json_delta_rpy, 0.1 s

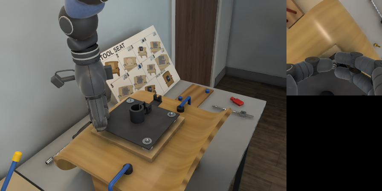R 586 -622 230, -1 0 -100, -5 -100 0, 2, tips 0 -14 159, 15 10 159, -15 12 160. Base. Camera 601 -107 625, -21 -81 -54, -95 29 -7

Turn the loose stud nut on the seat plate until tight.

{"arm": {"position": {"x": 0.2, "y": -0.4, "z": 0.0}, "rotation": {"roll": 0.0, "pitch": 0.0, "yaw": -1.7}, "grip": 0.00}}
